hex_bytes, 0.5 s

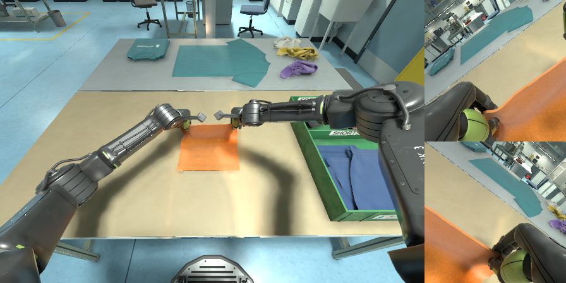R 92 545 530, -7 99 10, -4 -10 99, 0, tips 16 48 121, 20 59 126, 4 54 124, -13 50 122, -27 53 109. L -102 549 525, 8 99 10, -5 10 -99, 0, tips 11 -49 121, 19 -57 125, 2 -58 125, -13 -51 122, -28 -54 109. Base. Head 0 50. Camera 1438, 0 77 64, 100 0 0

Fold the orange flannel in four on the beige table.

8226277FC5938057C2FFF8008008008008008008008008008008008007FF7F380080D9987F6A6B807849FFF800800800800800800800800800800800800800800800800800800800800
